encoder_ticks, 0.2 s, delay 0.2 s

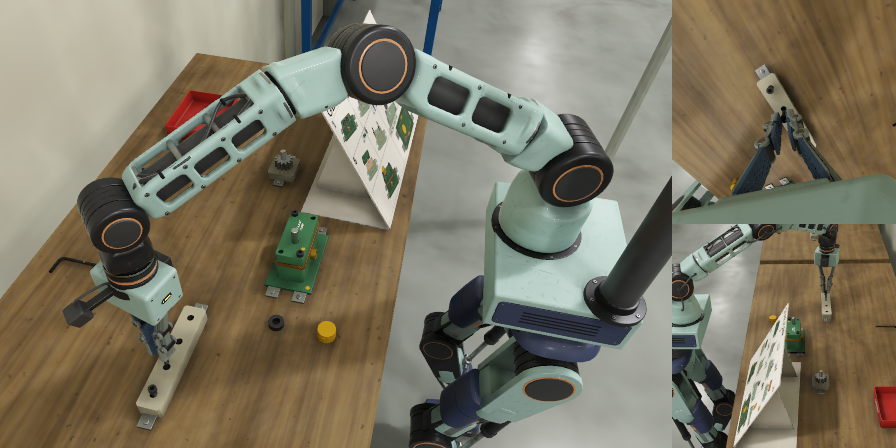R joints -16 56 29 63 -26 66 -30, 583 326 89, 1 1 -100, 96 -27 1, 10. Torso joints 409. Base. Camera 254 703 822, 12 -68 -72, -98 -21 3
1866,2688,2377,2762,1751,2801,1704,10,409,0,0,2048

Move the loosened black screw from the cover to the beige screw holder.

1864,2693,2376,2764,1750,2795,1705,0,409,0,0,2048
